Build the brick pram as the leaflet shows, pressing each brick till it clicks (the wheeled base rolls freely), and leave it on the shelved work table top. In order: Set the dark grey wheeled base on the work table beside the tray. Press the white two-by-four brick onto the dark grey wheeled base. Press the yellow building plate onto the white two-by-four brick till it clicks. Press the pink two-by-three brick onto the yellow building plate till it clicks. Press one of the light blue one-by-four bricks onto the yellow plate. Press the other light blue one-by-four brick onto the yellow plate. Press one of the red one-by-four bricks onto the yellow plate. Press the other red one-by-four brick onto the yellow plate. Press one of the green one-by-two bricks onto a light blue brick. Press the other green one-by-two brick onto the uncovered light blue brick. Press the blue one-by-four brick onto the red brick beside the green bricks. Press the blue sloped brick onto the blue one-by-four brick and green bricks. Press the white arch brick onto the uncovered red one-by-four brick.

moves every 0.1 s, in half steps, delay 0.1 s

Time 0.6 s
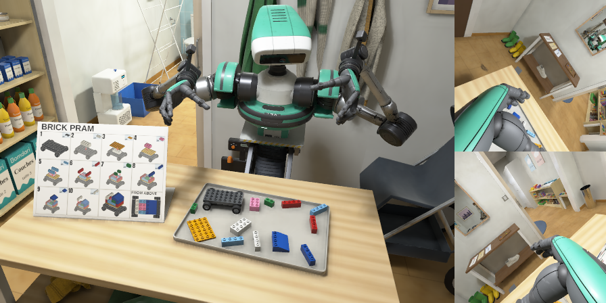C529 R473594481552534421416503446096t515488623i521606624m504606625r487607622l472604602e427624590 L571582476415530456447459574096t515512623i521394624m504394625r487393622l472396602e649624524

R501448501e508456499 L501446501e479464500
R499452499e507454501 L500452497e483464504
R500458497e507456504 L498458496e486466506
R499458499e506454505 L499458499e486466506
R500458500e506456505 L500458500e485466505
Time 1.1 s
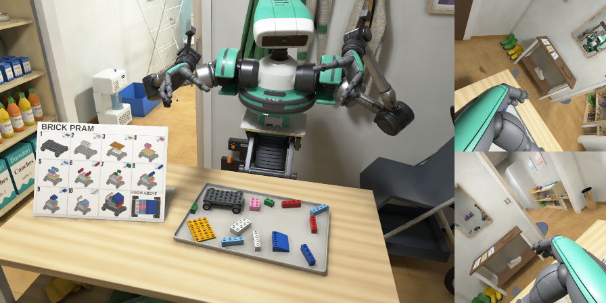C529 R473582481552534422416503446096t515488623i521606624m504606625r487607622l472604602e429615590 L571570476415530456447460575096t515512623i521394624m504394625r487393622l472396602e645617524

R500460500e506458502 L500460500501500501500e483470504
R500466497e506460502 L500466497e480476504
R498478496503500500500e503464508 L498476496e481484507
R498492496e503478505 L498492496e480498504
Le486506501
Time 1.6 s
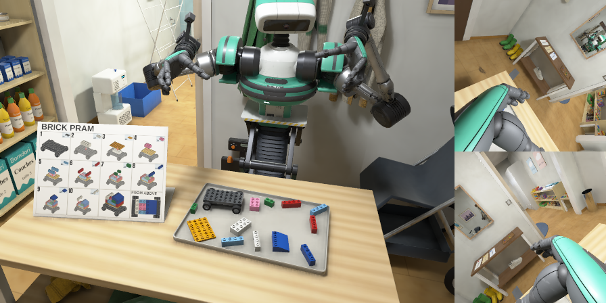C529 R473573481552535422416504446096t515488623i521606624m504606625r487607622l472604602e430603592 L570561476415530456447459574096t515512623i521394624m504394625r487393622l472396602e640610526

hold
hold
hold
B500500499
B500500492
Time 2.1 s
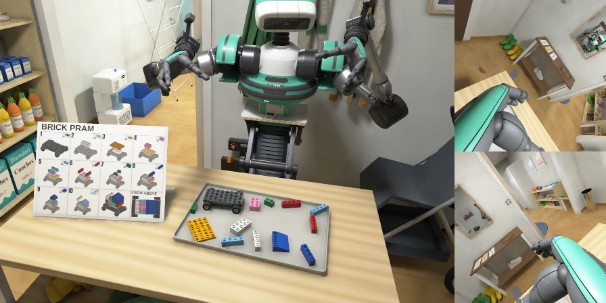C529 R472574481552535422416504446096t515488623i521606624m504606625r487607622l472604602e430603592 L570562475415530456447459574096t515512623i521394624m504394625r487393622l472396602e639611526

B499501480
B498502464
B498502450
B498502439
B498502431
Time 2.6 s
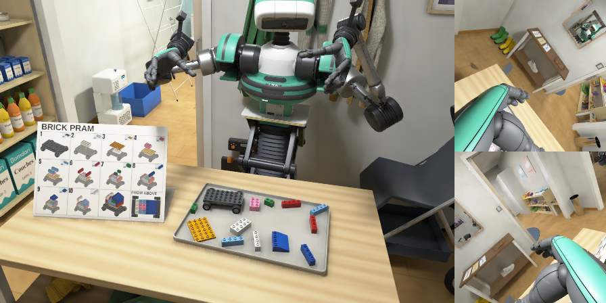C529 R459574491542535416410504456096t515488623i521606624m504606625r487607622l472604602e430603604 L556562475411530466456459580096t515512623i521394624m504394625r487393622l472396602e632611519

B497503426
B497503424
B497503426
B497503431
B498503439
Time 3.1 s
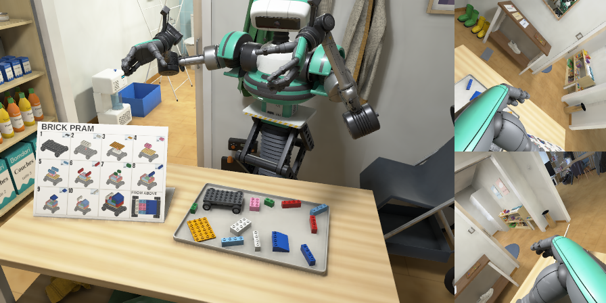C529 R434574522519535408402504481096t515488623i521606624m504606625r487607622l472604602e435603637 L523562480405530491478459589096t515512623i521394624m504394625r487393622l472396602e608611503

B498502449
B499501463
B499501478
hold
hold
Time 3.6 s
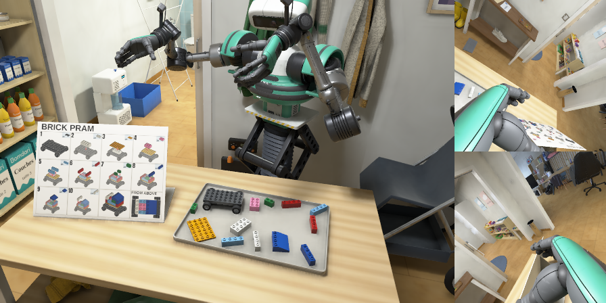C529 R424574540506535406400504495096t515488623i521606624m504606625r487607622l472604602e442603658 L506562487405530504491459591096t515512623i521394624m504394625r487393622l472396602e591611496

hold
hold
hold
hold
Li499500500m500504500
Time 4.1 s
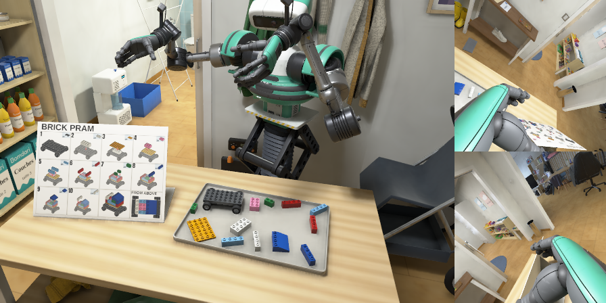C529 R424574540506535406400504495096t515488623i521606624m504606625r487607622l472604602e442603657 L506562487405530504491459591096t515512623i521394624m504394625r487393622l472396602e591611496

Li498500500m500524497r500516501l500505502
Li496500500m501550480r500543492l502529507
Li495500500m502553457r502561465l506557491
Lm502531458r503545448l507557463
Lm501511476l504530455
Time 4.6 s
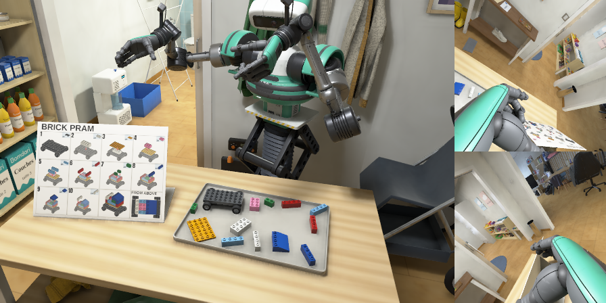C529 R424574540506535406400504495096t515488623i521606624m504606625r487607622l472604602e442603657 L506562486405530504491459591072t515512623i516396624m506454585r489458587l478456592e591611496

Ll500506469
Lm500501495l500498489
Lt500499501i500502501r500500496l501499496
L500504500500500497500t500493501i500507501
L500510500498502496500t500488502i500511501
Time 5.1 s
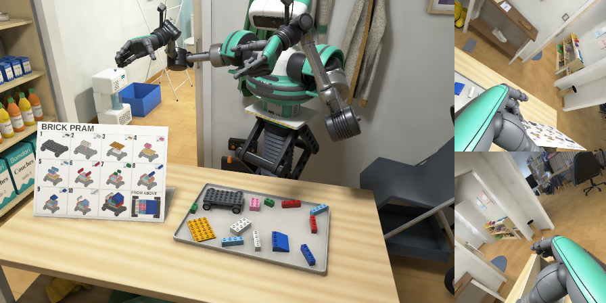C529 R424574540506535406400504495096t515488623i521606624m504606625r487607622l472604602e442603657 L506562486405531504491459591067t515511623i515400625m506456575r490460567l479461560e591611496

L497522500497504489500t500488501i500505500e518496497
L496536499495506482500i500504500e534488495
L494550498493508475500t500499500i500505501m500500499r500500499l500500499e532490497
L494562498493512469500t500506499i499500500l500501500
L494570498492512466500t500500499i500500499
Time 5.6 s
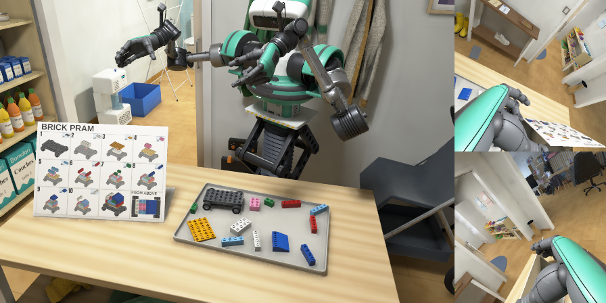C529 R424574540506535406400504495096t515488623i521606624m504606625r487607622l472604602e442603657 L505572486411544507490464593052t515500625i515409626m506456574r490460566l479461559e596609496

L491574498491512465500t500490500i500509500m500500499l500500499
L491574498489512464500t500502500i500499500m500500501l500499500
L491574498489514464500t500501500i500497500m500500501
L491574498491512465500t500502499r500500501l500500501
L491574498491512465500
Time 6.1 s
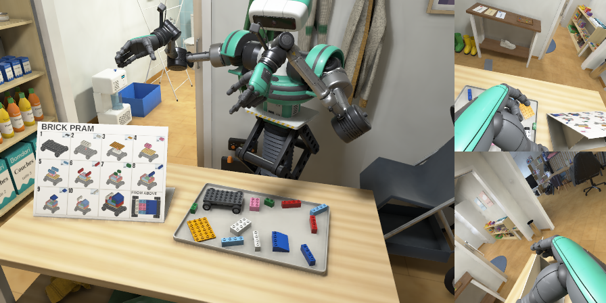C529 R424574540506535406400504495096t515488623i521606624m504606625r487607622l472604602e442603657 L504592486430570512491475596052t515499625i515409626m506456574r490460566l479461560e597610496

L490574499489512464500
L490574499489512464500
L489576501491512465500
L487576499491512465500
L489576498489512464500
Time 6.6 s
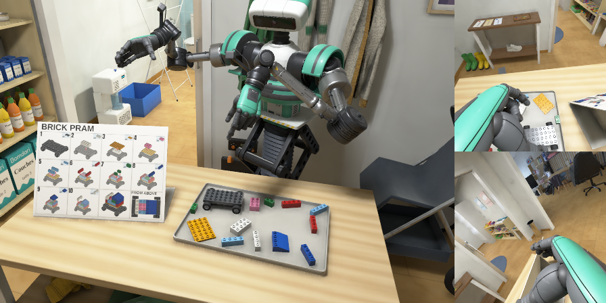C529 R424574540506535406400504495096t515488623i521606624m504606625r487607622l472604602e442603657 L502615485460591511496486599051t515499624i515408626m506456574r490460566l479461560e593612496

L490574499488514465500e480500501
L489576501490514467500e477502501
L489576501491512465500e473504503
L489578501491512465500
L490576499490512467500
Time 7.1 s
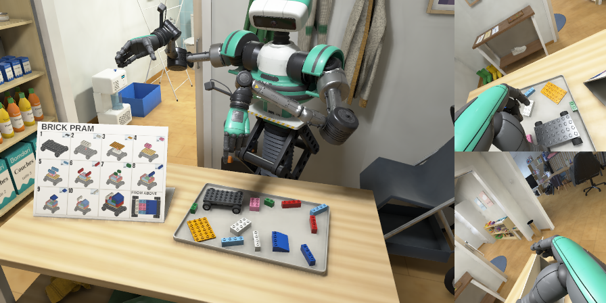C529 R424574540506535406400504495096t515488623i521606624m504606625r487607622l472604602e442603657 L501635485492599506505494600051t515499624i515408626m506456574r490460566l479461560e586613497

L490578499490512467500
L489574501490512467500
L490566502491510471500
L493554502494508476500
L497538500496506483500
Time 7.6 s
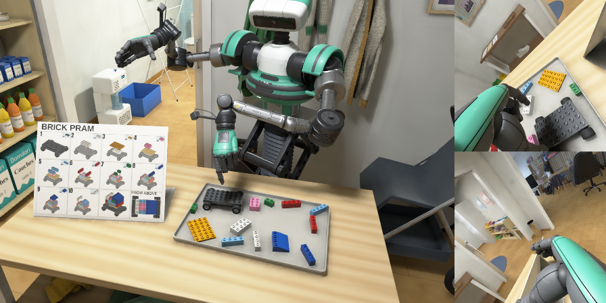C529 R424574540506535406400504495096t515488623i521606624m504606625r487607622l472604602e442603657 L500652484518598499513499599051t515499624i515408626m506456574r490460566l479461560e579615499

L497524500495504490500
L499512501497502495500
hold
L500498500
hold
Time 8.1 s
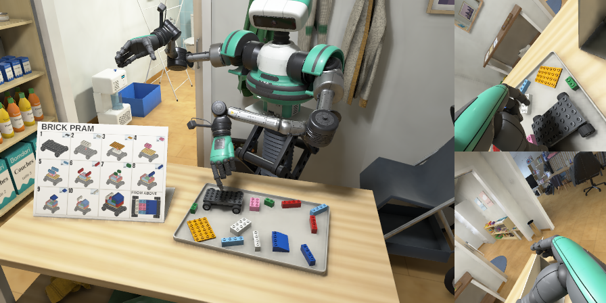C529 R424574540506535406400504495096t515488623i521606624m504606625r487607622l472604602e442603657 L499656484525597496516500599051t515499624i515408626m506456574r490460566l479461560e576617501

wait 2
L500506500
L500514500
L501528499
L501538499e504508501
L503548500
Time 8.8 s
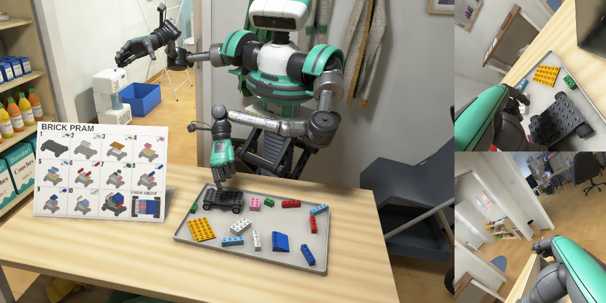C529 R424574540506535406400504495096t515488623i521606624m504606625r487607622l472604602e442603657 L500661484525597496516500599051t515499624i515408626m506456574r490460566l479461560e576618501

L501550499
L501546499
L501536499
L501526501
L501518501
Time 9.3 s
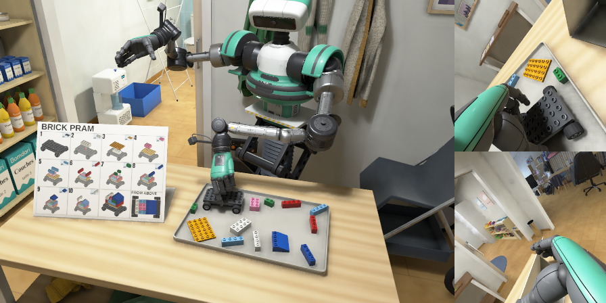C529 R424574540506535406400504495096t515488623i521606624m504606625r487607622l472604602e442603657 L500672484525597496516500599051t515499624i515408626m506456574r490460566l479461560e577622502

L500508500
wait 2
Lt500497500i500502500
Lt500491500i500507500
Lt500489500i500511500
Lt500494500i500505500m500500499r500499499l500500499
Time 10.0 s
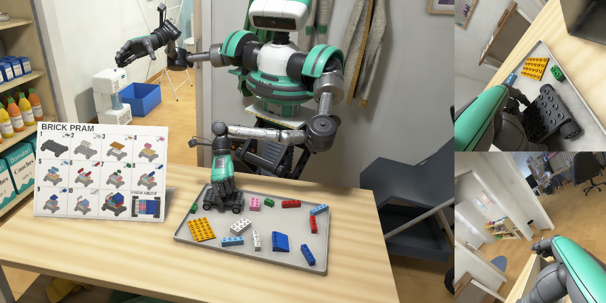C529 R424574540506535406400504495096t515488623i521606624m504606625r487607622l472604602e442603657 L500673484525597496516500599043t515493624i515413626m506456574r490460566l479461560e577622503

Lt501486499i501513499m500500497r500500497l500500497
Lt501476497i502523497l501500497
L500498500t501474497i502525497m500500497r500500497
L500490500t501472496i502527496m500500497r500500497l501499497
L500480500m500500497r500500497
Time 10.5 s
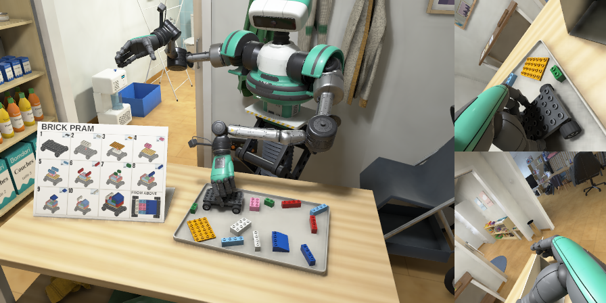C529 R424574540506535406400504495096t515488623i521606624m504606625r487607622l472604602e442603657 L500673484525597496516500599038t515489624i515417625m506456571r490460563l479461557e577622503

L503462500t502473495m500500497r500500497l500500498
L510448498500504500500m500500497r500500497l500500498
L534450492500516500500e545474479
L560466484500528500500m500500497r500499498l500499498e584472475
L578482478500534500500
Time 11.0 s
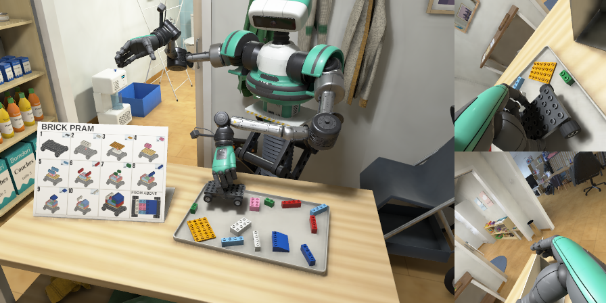C529 R424574540506535406400504495096t515488623i521606624m504606625r487607622l472604602e442603657 L504663483524597494523501597037t515489624i515416625m506456566r491460559l479460553e586617499

L585494477501538501500t501473495m500500497r499499498l500499498
L587500478500540500500
L585500477500540500500
L585498477501540499500m500499500r500498499l500499500
L585498477501540499500
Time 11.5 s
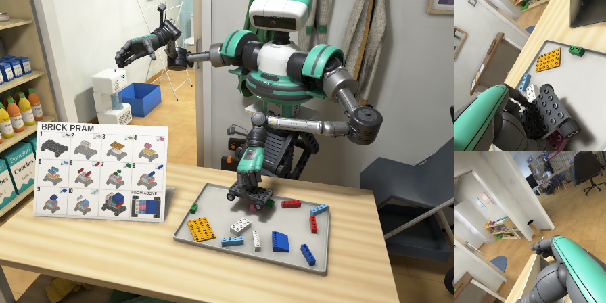C529 R424574540506535406400504495096t515488623i521606624m504606625r487607622l472604602e442603657 L526662476521597486555500584037t515488624i515416625m506456563r490459556l478459551e618609500

L587498478500540500500
L585498477500538500500
L585498477500538500500
L585500477501540501500
L585500477501540501500
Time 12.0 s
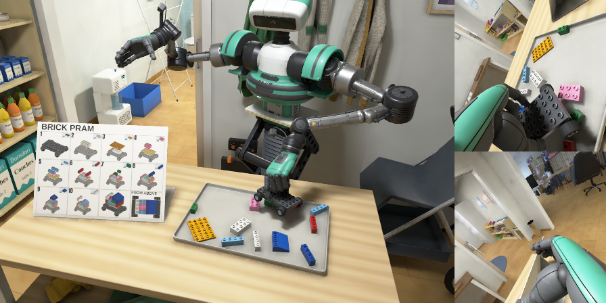C529 R424574540506535406400504495096t515488623i521606624m504606625r487607622l472604602e442603657 L546662471516597480578500562038t515488624i515416625m506455563r490457556l478458551e639596509

L585500477500540500500
L584498478500540500500e540452551
L582498477500538500500e534460546
L578498476500536500500
L576496474500536500500
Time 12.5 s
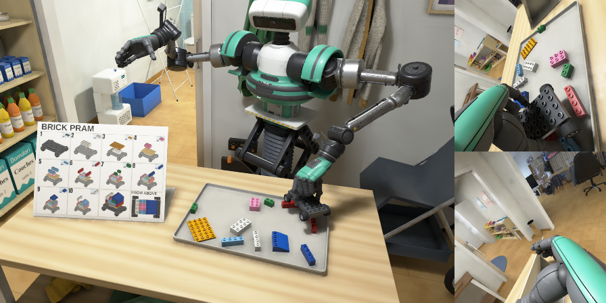C529 R424574540506535406400504495096t515488623i521606624m504606625r487607622l472604602e442603657 L569661465507597476596500528038t515488624i515416625m506455563r490457556l478458551e654580525

L579502477500536500500e516506525
L581498475500538500500
L582500477500542500500
L584498475500542500500
L571512480500536500500
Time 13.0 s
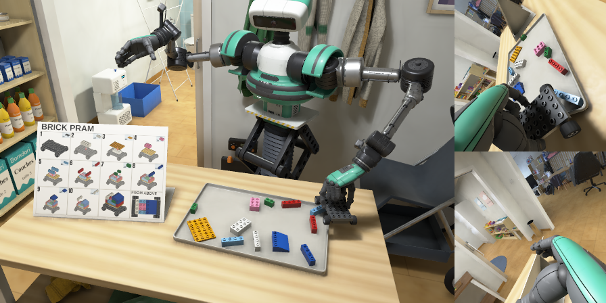C529 R424574540506535406400504495096t515488623i521606624m504606625r487607622l472604602e442603657 L590662458499597475600500495038t515488624i515416625m506455563r490457556l478458551e657582530

L553530486500528500500t500474496
L532546491500518500500
L512552495
L503546500
L500532500
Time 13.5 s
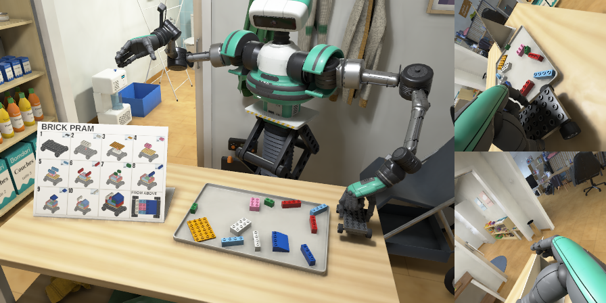C529 R424574540506535406400504495096t515488623i521606624m504606625r487607622l472604602e442603657 L600671456494597476597500478038t514489625i515416625m506455563r490457556l478458551e655586526

L500516500
L499506501
Lt503473495
hold
hold
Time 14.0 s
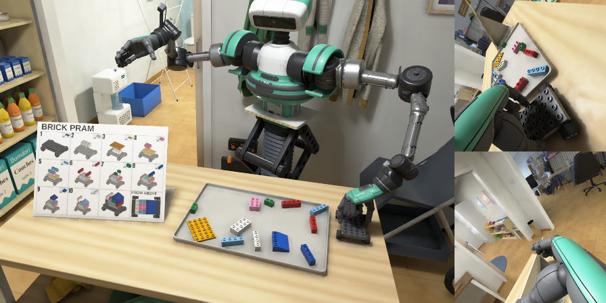C529 R424574540506535406400504495096t515488623i521606624m504606625r487607622l472604602e442603657 L600674456494597476598500478038t514489624i515417625m506455563r490457556l478458551e655587525

Lt503474496i503526496
Lt501487499i501513499
Lt499500500i499500500
Lt500501500i500499500
L500500500t500501500i500499500
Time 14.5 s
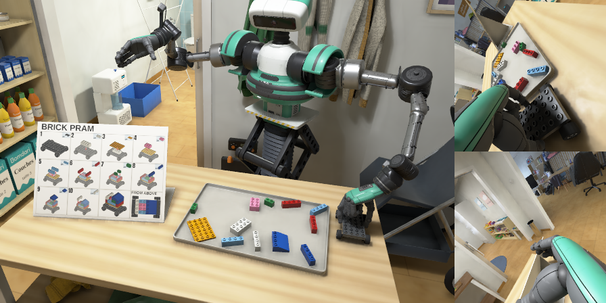C529 R424574540506535406400504495096t515488623i521606624m504606625r487607622l472604602e442603657 L600674456494597476598500478039t514490624i514416625m506455563r490457556l478458551e655587525

Lt500501500i500498500
Lt500503500i500497500
Lt501509500i500492500m500501504r500502503l500500502
Lt501507500i500495500m500500506r500502506l501502505
Lt501504500m500500506r500501504l501504504
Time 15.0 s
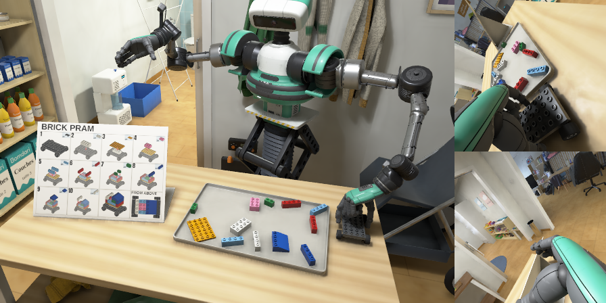C529 R424574540506535406400504495096t515488623i521606624m504606625r487607622l472604602e442603657 L600674456494597476598500478050t514497624i514408626m506456565r490459558l478458552e655587525

Li501500500m500500506r500500502l501502504
Lm500501505r500500502l500500503
Ll500499503
L500498500r500500502l500500502
Lm500500501r500500502
L500494500r500500502
